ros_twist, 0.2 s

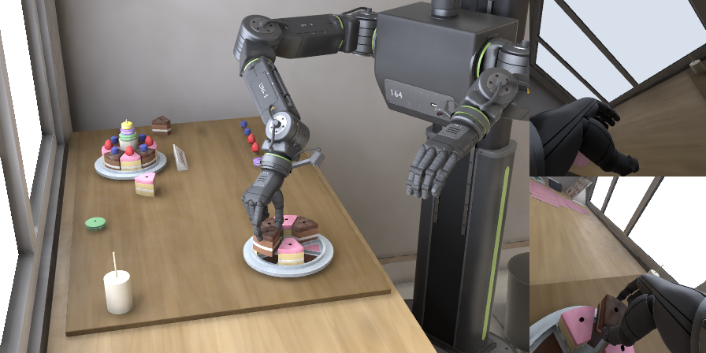R 609 23 92, 5 19 -98, 99 11 8, 26, tips 13 13 104, 13 66 105, 5 38 53, -9 35 47, -18 35 43. L 544 331 271, 37 2 -93, -93 -5 -37, 60, tips 13 -3 105, 17 -76 105, 4 -75 105, -10 -76 102, -23 -77 91. Base. Camera 1438 951 803, -60 -68 -43, -74 67 -1

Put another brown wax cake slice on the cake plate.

right_twist: {linear: {x: 0.002, y: -0.001, z: -0.033}, angular: {x: 0.00, y: 0.00, z: 0.00}}
right_gripper: {position: 0.011}
right_thumb: {thumb_x: 0.000, thumb_y: 0.000, thumb_z: 0.000}
right_index: {index_x: 0.000, index_y: 0.000, index_z: 0.000}
right_middle: {middle_x: 0.000, middle_y: 0.000, middle_z: 0.000}
right_ring: {ring_x: 0.000, ring_y: 0.000, ring_z: 0.000}
right_little: {little_x: 0.000, little_y: 0.000, little_z: 0.000}
left_twist: {linear: {x: 0.000, y: 0.000, z: 0.000}, angular: {x: 0.00, y: 0.00, z: 0.00}}
left_gripper: {position: 0.060}
left_thumb: {thumb_x: 0.000, thumb_y: 0.000, thumb_z: 0.000}
left_index: {index_x: 0.000, index_y: 0.000, index_z: 0.000}
left_middle: {middle_x: 0.000, middle_y: 0.000, middle_z: 0.000}
left_ring: {ring_x: 0.000, ring_y: 0.000, ring_z: 0.000}
left_little: {little_x: 0.000, little_y: 0.000, little_z: 0.000}
cmd_vel: {linear: {x: 0.000, y: 0.000}, angular: {z: 0.00}}
